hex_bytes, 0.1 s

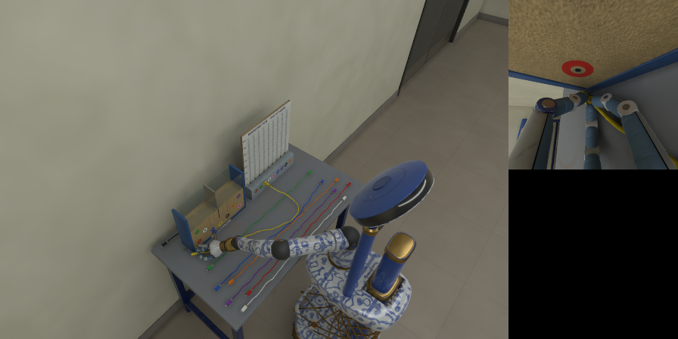R -348 1754 1044, -88 47 6, 47 88 -4, 7, tips 0 -19 146, 7 2 145, -9 2 145. Base. Camera 1768, -2 72 69, 100 3 0

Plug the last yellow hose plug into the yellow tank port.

7FF7DD7A0800800800E86800800800800800800800800800800800800
